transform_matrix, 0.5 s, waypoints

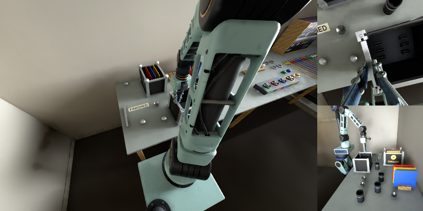R 372 -157 182, 0 -1 -100, 0 -100 1, 13. Base. Head -20 52. Camera -10 109 698, 58 -21 -79, -34 -94 0
matrix: 1.000 0.000 0.002 0.372 0.000 -1.000 -0.005 -0.157 0.002 0.005 -1.000 0.182; gripper: 0.013
base: 0.000 0.000 0.000
head: -0.351 0.908

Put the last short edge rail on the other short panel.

matrix: 1.000 0.000 -0.001 0.372 0.000 -1.000 -0.005 -0.156 -0.001 0.005 -1.000 0.180; gripper: 0.025
head: -0.349 0.908
